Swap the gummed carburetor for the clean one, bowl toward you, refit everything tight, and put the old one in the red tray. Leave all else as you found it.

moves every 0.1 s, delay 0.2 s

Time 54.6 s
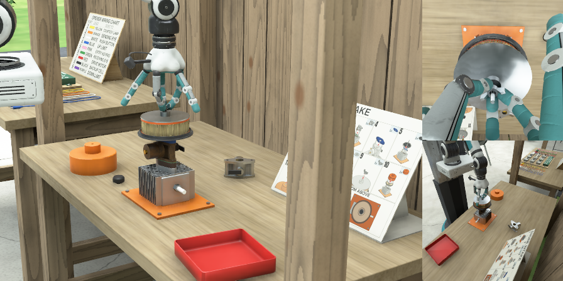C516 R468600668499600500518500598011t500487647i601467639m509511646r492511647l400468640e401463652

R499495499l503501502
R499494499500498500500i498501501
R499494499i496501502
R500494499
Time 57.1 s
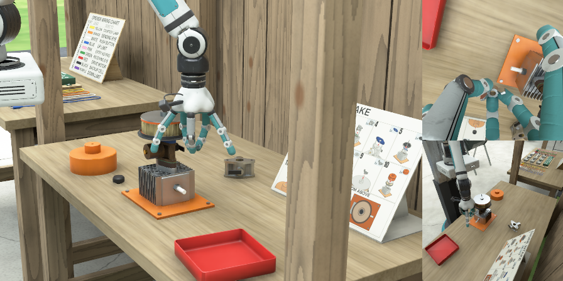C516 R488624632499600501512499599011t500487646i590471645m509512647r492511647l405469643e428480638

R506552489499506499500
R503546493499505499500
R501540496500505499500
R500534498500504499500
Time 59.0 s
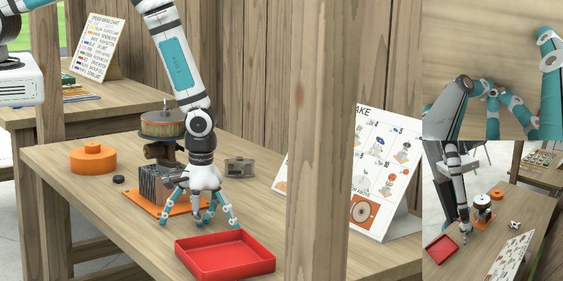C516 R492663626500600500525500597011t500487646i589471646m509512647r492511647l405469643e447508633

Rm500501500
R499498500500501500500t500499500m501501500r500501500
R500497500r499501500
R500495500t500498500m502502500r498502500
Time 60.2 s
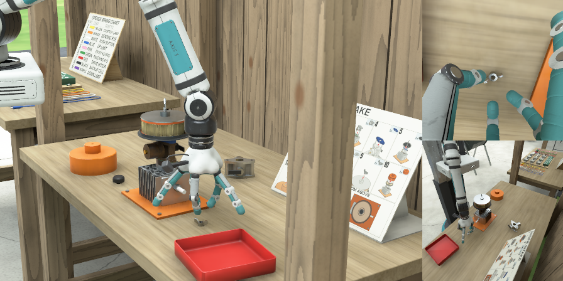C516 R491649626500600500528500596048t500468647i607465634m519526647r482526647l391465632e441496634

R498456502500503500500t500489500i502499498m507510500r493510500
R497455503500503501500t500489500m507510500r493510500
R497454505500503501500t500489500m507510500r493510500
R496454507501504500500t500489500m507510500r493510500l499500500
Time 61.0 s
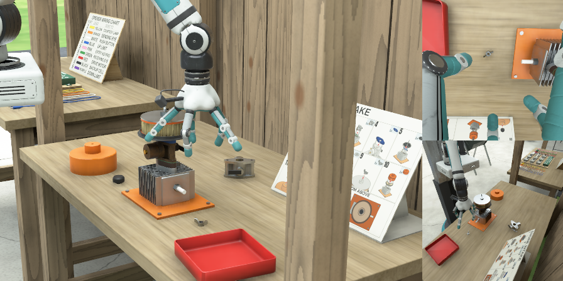C516 R489610630500600500538500592105t500440647i613463629m536549647r465549647l387463629e418472639

R490459517500504500500t500488500m507509500r493510500
R488461520500503501500t500489499m506509499r493509499
R486465524501503501500m504506499
R483471529
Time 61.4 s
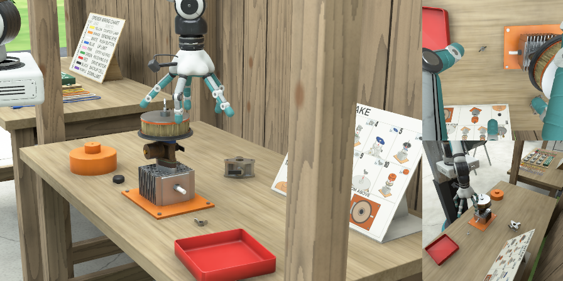C516 R485592637500600500543500590133t500425647i613463629m544561647r457560647l387463629e405464643

R480477532t500499500m501501500
R479486535500500500500
R478496537
R478507537
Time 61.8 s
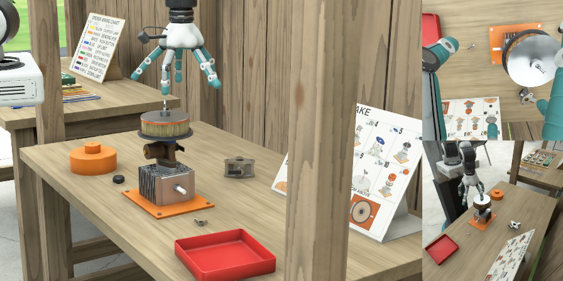C516 R478580651500600500545500589143t500420646i613463629m547565646r453564646l387463629e393460647

R481517533
R486526523
R492532512
R496532504
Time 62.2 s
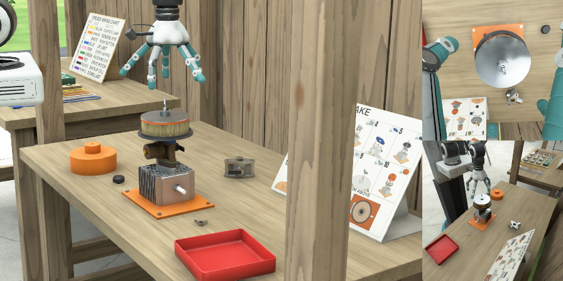C516 R470584665500600499545501589144t500420646i613463629m547565647r453564646l387463629e391459649

R498531501
R499527499
R499523499
R499520499
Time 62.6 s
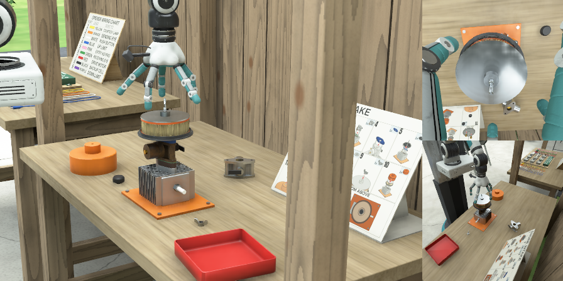C516 R468600669499600500545501589144t500420646i613463629m547565647r453564646l387463629e401463653

R499517499
R499513499
R499509499
R500504499
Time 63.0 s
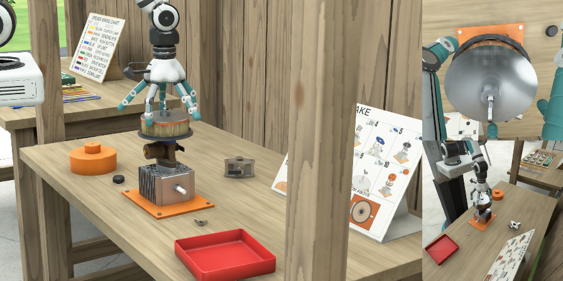C516 R468608669500600500545500589144t500420646i613463629m547565647r453564646l387463629e407466654

hold
R499500499
hold
R499499499
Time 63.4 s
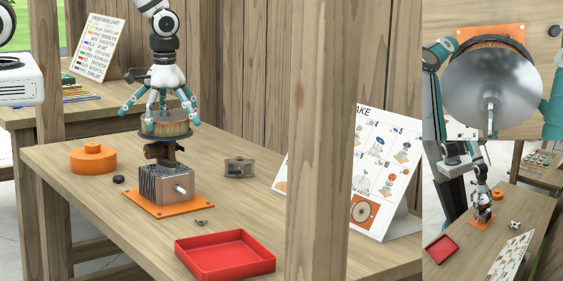C516 R468610669500600500545500589144t500420646i613463629m547565647r453564646l387463629e408466654

hold
R499499498
hold
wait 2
Rt500505500m498497500r503497500
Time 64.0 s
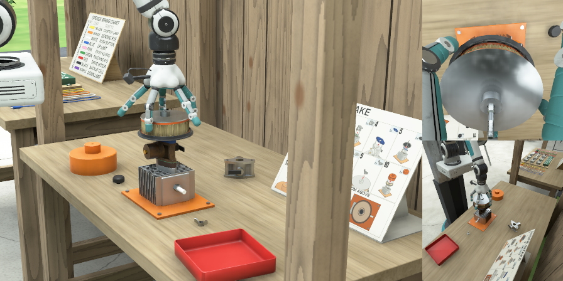C516 R468610669500600500545500589142t500421646i613463629m547565647r454564646l387463629e408466654

Rt500506500m497496500r504495500
Rm497496500
Rm497496500r503495500
Rt500501500m497496500r504495500
Rt500502500m497496500r504495500
Rt500503500m497496500r504495500
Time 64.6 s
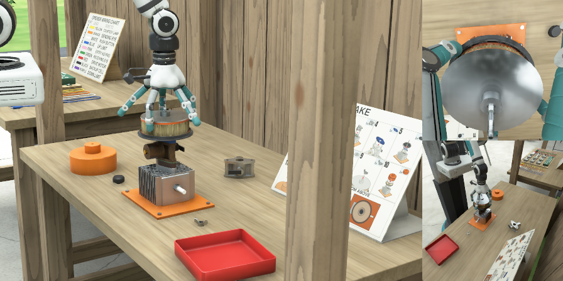C516 R468610669500600500545500589131t500426646i613463629m544560646r457558646l387463629e408466654

Rt500503500m497496500r501499500
Rt500504500m497496500
Rt500499500m497495500
Rt500502501m499498501r502497501
Rt500507501i497501503m497495501r505493501l502501502
Rt500512501i494502505m494492501r507490501l505502505
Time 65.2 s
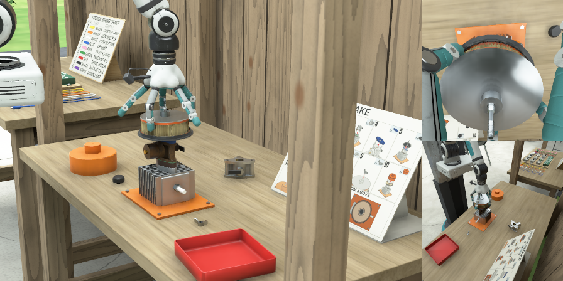C516 R468610669500600500545500589123t500428646i613463629m540555646r460556646l387463629e408466654

Rt500513500i494502505m493491500r507490500l506502506
R499493499t500513500i494502505m493490500r508489500l506502505
R499482499t500513500i494502505l508502506
R500472499i494502505l506502505
R500467499i494502504l503501502
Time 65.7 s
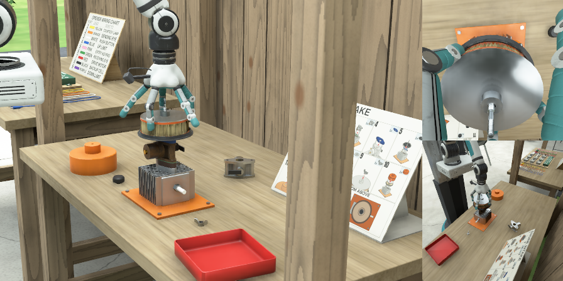C516 R468608669500600500545500589120t500430647i606465635m539554647r461554647l395466636e405465654

R500466499i494502504
R499466499i494502504
R499466499i493502504l503501501
R500466499
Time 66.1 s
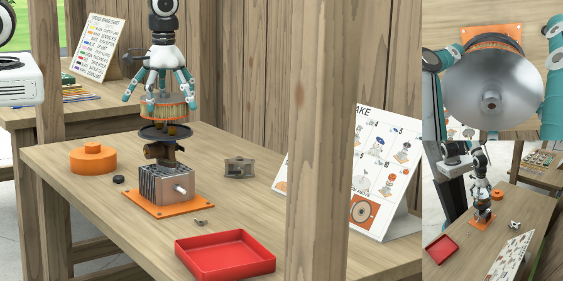C516 R468596669500600500545500589120t500430647i599468640m539554647r461554647l400468640e398461652

R499470509r507489500l505501503
R497477528500502500500i496501502l506502503
R496492544500503500500
R494511553500503501500
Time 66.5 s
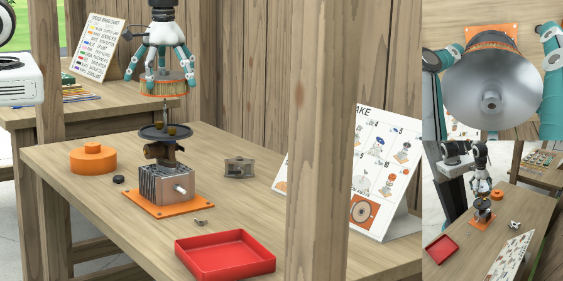C516 R468582671500600500545500589120t500430647i593469643m539554647r461554647l404469641e389459650

R494525555500503501500i498501501l503501502
R495533553501504500500
R495538549501504499500
R495542545501504500500
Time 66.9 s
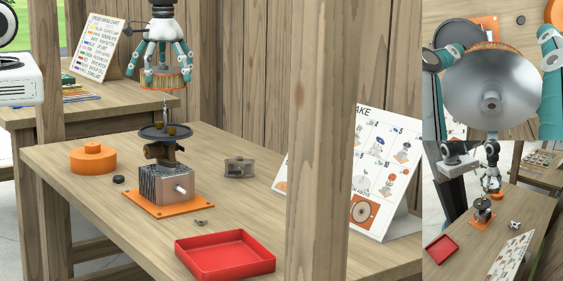C516 R466585693499600499549501587120t500430647i590470645m539554647r461554647l409470644e394461658

R495545541501503500500
R496549538501503499500
R496552533502504499500
R496555528502504500500
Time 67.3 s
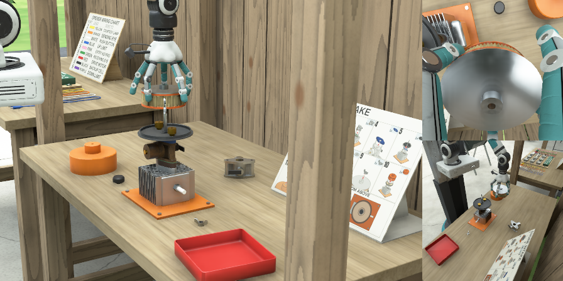C516 R464607716499600499555501584120t500430647i590471645m539554647r461554647l410471645e409473676

R497556522501503500500
R498555516501503500500
R499551510501503499500
R499545505501503499500
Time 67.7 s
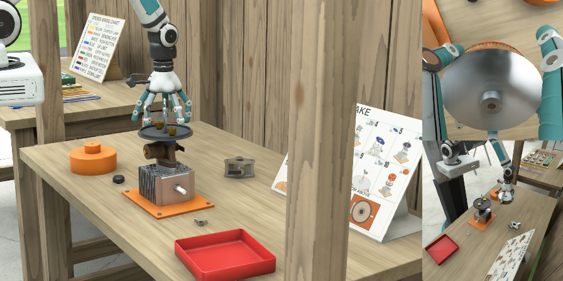C516 R463628727499600499559501581120t500430647i590471645m539554647r461554647l411471646e417484687

R499538502
R500532500501501500500
R500524499
R499517498
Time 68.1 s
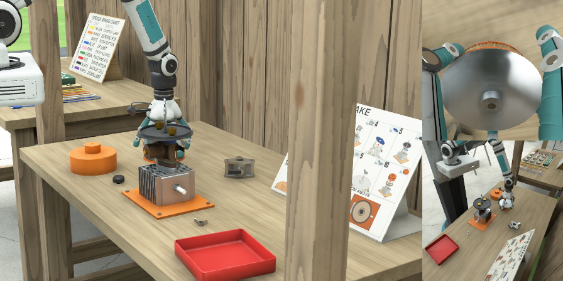C516 R463649731499600500562501578120t500430647i590471645m539554647r461554647l411471646e424499696

R499510498
hold
hold
R500499499
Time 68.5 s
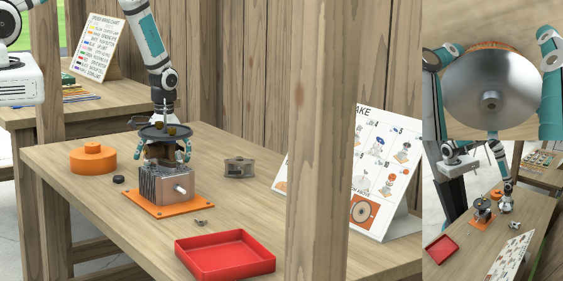C516 R463658731499600500563500578120t500429647i590471645m539554647r461554647l411471646e426506698

R500499499500501500500
hold
R499499499500500500500
Rt500507500m496496500r503495500
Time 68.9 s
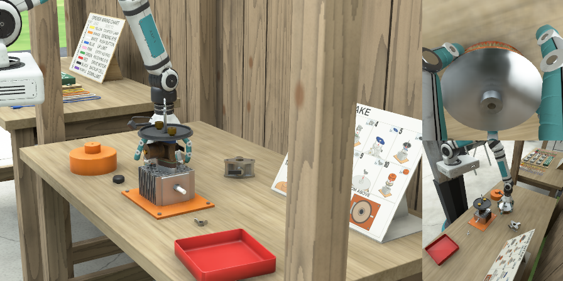C516 R463658731500600500563500578119t500429647i590471645m539554647r461554647l411471646e426506698

Rt500499500m500499500r501500500
R500499499500501500500m501500500r500501500
Rm501500500
R499499499500501500500t500500501m500501500r499501500
R499498499500501500500t500499500m500501500
Rt500495500i502500499m503505500r496504500l498500499
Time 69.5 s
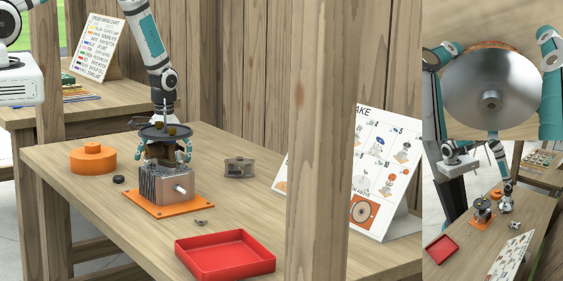C516 R463658731500600500564500577123t500427647i590471645m541555647r461555647l411471646e426506698

R500497499t500491500i512496493m506509500r493509500l488496493
R500496499t500491500i513496492l484495489
R499494499t500495500i513496492m504506500l484495489
R499490499t500499500i512496491l488496491
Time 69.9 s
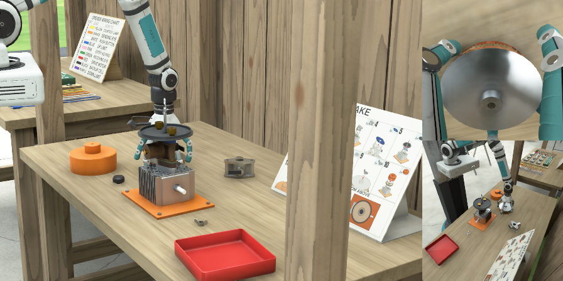C516 R463657731500600500564500577137t500420647i595469642m545561647r456561647l405469642e426505698

R499485499t500501500i510497492l492497494
R500481499t500502500i508497493l495498495
R500478499t500502500l497499497
R499482498
